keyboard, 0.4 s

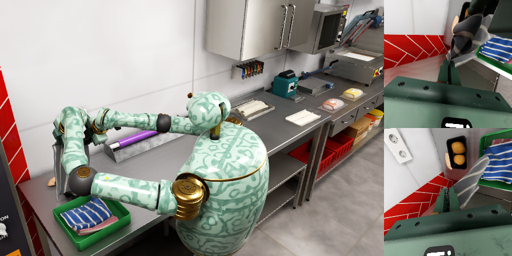R -439 734 1196, -58 73 36, 50 66 -55, 8. L -522 693 1123, -51 75 42, 51 66 -56, 4. Base. Camera 1105, 1 48 88, 100 -3 0

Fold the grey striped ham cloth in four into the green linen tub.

R> d5 f15 s7 k1 l1 x4 L> d5 f21 s7 k1 q1 l1 z2
